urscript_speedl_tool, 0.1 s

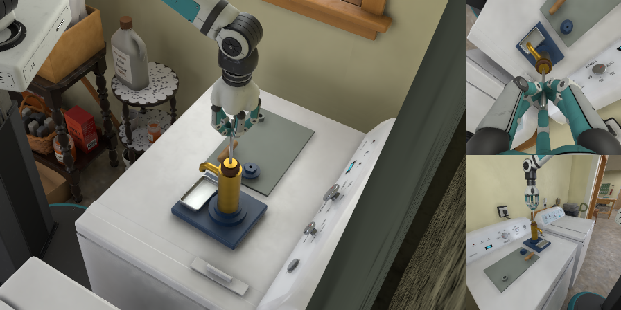R 39 868 882, -1 100 1, 79 2 -62, 1, tips 0 -9 143, 9 -3 143, 5 6 143, -5 6 143, -8 -3 143. Base. Camera 1190, 3 73 68, 100 -5 0

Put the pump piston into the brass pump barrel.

speedl(in_tool([-0.005, 0.005, 0.084, 0.00, 0.00, 0.00]), a=5)
rq_move(224)
set_thumb([0.000, 0.000, 0.000])
set_index([-0.006, -0.011, -0.015])
set_middle([0.000, 0.000, 0.000])
set_ring([0.005, 0.016, 0.015])
set_little([0.000, 0.000, 0.000])
set_base([0.000, 0.000, 0.00])
